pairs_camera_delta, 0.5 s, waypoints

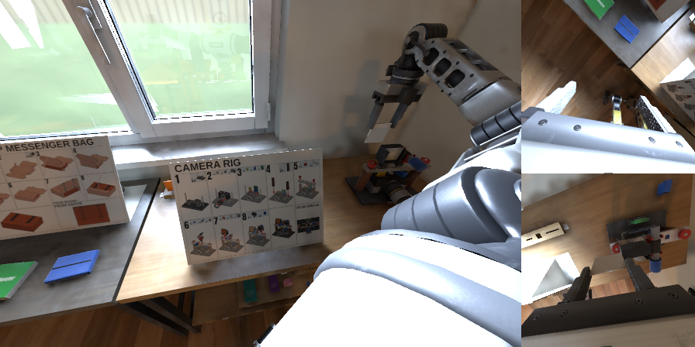R 381 -155 544, -1 76 65, 99 -6 8, 62. L -441 150 136, -9 67 74, 77 -43 48, 110. Base. Head -40 41. Camera 539, 0 -75 -66

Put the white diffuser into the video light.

R: position x=+70 y=+13 z=-14 rotation rx=+0.0 ry=+0.2 rz=-0.2 grip=-4 | L: position x=+0 y=+0 z=+0 | base forward=+0 left=+0 turn_left=+0.0
